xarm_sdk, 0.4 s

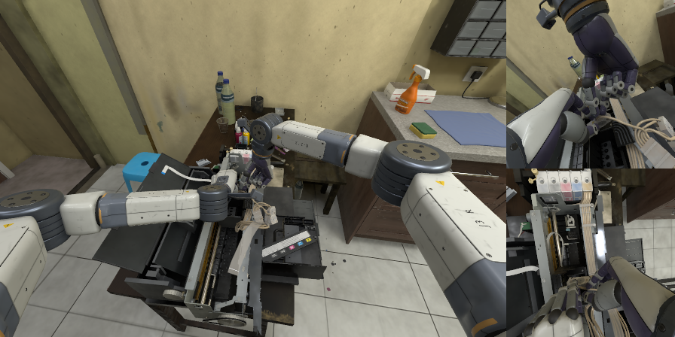R 595 34 944, -43 56 -71, 50 -50 -70, 0, tips 16 36 124, 16 56 126, 6 44 70, -10 41 62, -22 40 56. L 597 64 923, 34 -12 -93, -94 -5 -33, 1, tips 15 -34 124, 16 -55 126, 7 -44 64, -10 -41 57, -22 -41 51. Base. Camera 133 0 1450, 74 1 -68, 1 -100 0
right.set_servo_cartesian([595.2, 33.7, 943.5, -135.2, -3.9, 41.2])
right.set_gripper_position(0)
right.move_thumb(15.5, 35.7, 124.3)
right.move_index(16.0, 56.3, 126.5)
right.move_middle(6.2, 43.6, 70.4)
right.move_ring(-10.0, 40.9, 62.2)
right.move_little(-21.5, 40.2, 55.9)
left.set_servo_cartesian([597.4, 64.3, 922.6, -160.3, -7.4, -89.4])
left.set_gripper_position(5)
left.move_thumb(15.0, -34.0, 124.5)
left.move_index(16.0, -55.1, 125.9)
left.move_middle(6.6, -44.0, 63.7)
left.move_ring(-9.7, -40.7, 56.9)
left.move_little(-21.7, -40.9, 51.5)
base.move(0.0, 0.0, 0.0)

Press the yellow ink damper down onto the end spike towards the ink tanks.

right.set_servo_cartesian([608.5, 18.3, 959.3, -135.2, -3.8, 41.2])
right.set_gripper_position(55)
right.move_thumb(15.3, 31.5, 124.3)
right.move_index(15.6, 63.0, 125.3)
right.move_middle(6.2, 43.3, 74.1)
right.move_ring(-10.1, 40.9, 65.0)
right.move_little(-21.6, 40.2, 57.8)
left.set_servo_cartesian([597.3, 64.6, 922.4, -160.5, -7.2, -89.3])
left.set_gripper_position(3)
left.move_thumb(15.8, -39.4, 122.5)
left.move_index(17.1, -50.7, 124.5)
left.move_middle(6.6, -44.6, 64.7)
left.move_ring(-10.6, -42.4, 58.2)
left.move_little(-21.7, -41.0, 52.4)
base.move(0.0, -0.1, 0.0)
